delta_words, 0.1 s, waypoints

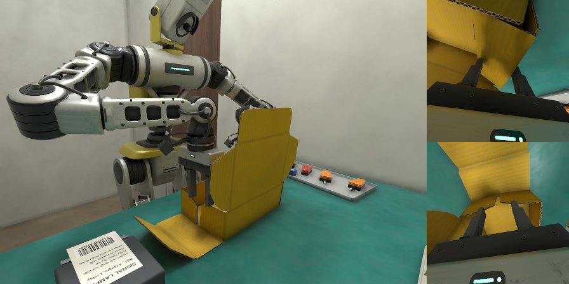R -23 245 492, 2 100 -1, -71 3 71, 52. L 151 253 656, 18 87 -45, 73 19 66, 57. Base. Camera 1129, 1 22 98, 100 -3 0

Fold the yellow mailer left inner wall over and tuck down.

R left 1 down 4 near 1 tipaway 0 open 1 L down 4 near 1 tipaway 2 cw 1 tipright 2 close 8 B500500501
